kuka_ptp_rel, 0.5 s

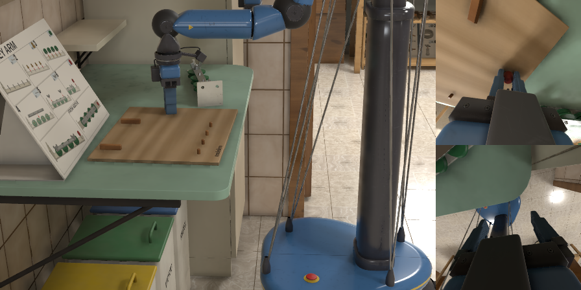R joints -11 -24 134 0 -110 14, 271 -177 130, 0 0 -100, -4 -100 0, 94. L joints 8 6 86 0 -92 7, 473 269 23, 1 0 -100, 25 -97 0, 21. Torso joints 805. Base. Camera 176 1997 597, 9 -93 -36, -100 -9 -2

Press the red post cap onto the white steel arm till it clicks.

R: PTP_REL {A1 0.10, A2 -0.05, A3 0.03, A4 0.02, A5 0.04, A6 -0.09}
L: PTP_REL {A1 -2.38, A2 -0.23, A3 10.64, A4 -0.03, A5 -10.39, A6 2.40}
L: GRIP(12.0)
